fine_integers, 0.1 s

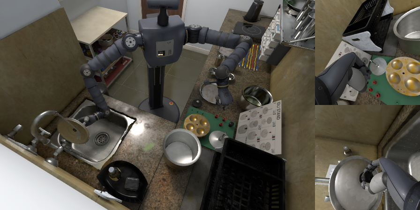R 419 -671 117, 83 -39 40, -29 -91 -29, 30, tips 15 27 124, 24 70 125, 6 74 125, -10 43 56, -22 42 51. L 585 208 244, 1 0 -100, -100 -9 0, 0, tips 21 -44 80, 17 -47 124, 6 -44 75, -10 -40 66, -22 -39 60. Base. Camera 1012 -303 1028, -56 16 -81, 26 96 1
41866,-67101,11686,15398,-6197,25424,3042,1456,2677,12398,2413,7025,12540,612,7413,12529,-1007,4300,5593,-2172,4153,5116,58530,20843,24419,23142,-21244,110,0,2139,-4400,8042,1730,-4712,12430,603,-4352,7454,-1012,-3998,6634,-2247,-3891,5985,0,0,0

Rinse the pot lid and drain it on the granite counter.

41675,-67369,11875,15214,-5611,24926,1580,1826,5482,11395,2194,5452,12120,592,6046,12119,-1020,4326,5568,-2124,4130,5142,58511,20867,24426,23141,-21243,115,0,2134,-4402,8038,1701,-4791,12485,584,-4402,7395,-1012,-3998,6624,-2209,-3892,6016,-12,0,-1
